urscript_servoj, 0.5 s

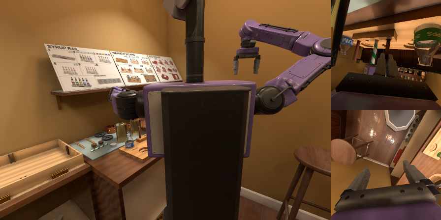R joints 163 59 56 101 13 -152 103, 379 -313 424, 0 0 -100, 0 100 0, 94. L joints 95 35 62 58 22 -143 -77, 480 239 106, -73 -37 -58, 45 -89 -1, 10. Torso joints 755. Base. Camera -479 62 428, 97 8 -23, 7 -100 -4
servoj([2.8492, 1.0381, 0.9710, 1.7632, 0.2313, -2.6607, 1.8002]) # right
rq_move(0) # right
servoj([1.6508, 0.6195, 1.0866, 1.0182, 0.3904, -2.5026, -1.3388]) # left
rq_move(229) # left
set_torso([0.755])
set_base([0.000, 0.000, 0.0000])

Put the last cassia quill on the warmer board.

servoj([1.6214, 0.6103, 1.0931, 0.9995, 0.3574, -2.4794, -1.3735]) # left
rq_move(255) # left
set_base([0.000, 0.000, -0.0001])
